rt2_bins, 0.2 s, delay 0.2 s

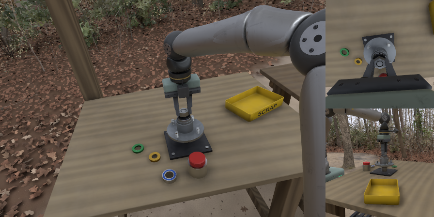R 568 97 141, 0 0 -100, -2 -100 0, 29. Base. Camera -8 187 539, 84 -3 -54, -12 -98 -13

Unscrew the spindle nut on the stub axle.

0 128 128 128 128 128 128 148 128 128 128
